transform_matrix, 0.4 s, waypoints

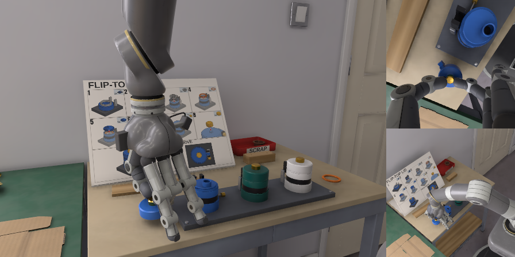R 548 141 50, 7 -5 -100, -97 -22 -6, 12, tips 0 -19 158, 30 103 173, 0 16 160, -30 98 175. Base. Camera 93 319 303, 84 -50 -22, -51 -86 0
matrix: 0.214 -0.974 0.069 0.548 -0.975 -0.218 -0.047 0.141 0.061 -0.057 -0.997 0.050; gripper: 0.012; thumb: 0.000 -0.019 0.158; index: 0.030 0.103 0.173; middle: 0.000 0.016 0.160; ring: -0.030 0.098 0.175
base: 0.000 0.000 0.000

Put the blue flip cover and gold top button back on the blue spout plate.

matrix: 0.428 -0.903 0.041 0.540 -0.903 -0.429 -0.023 0.089 0.039 -0.027 -0.999 0.108; gripper: 0.000; thumb: 0.000 -0.012 0.153; index: 0.030 0.109 0.170; middle: 0.000 0.003 0.153; ring: -0.030 0.098 0.176
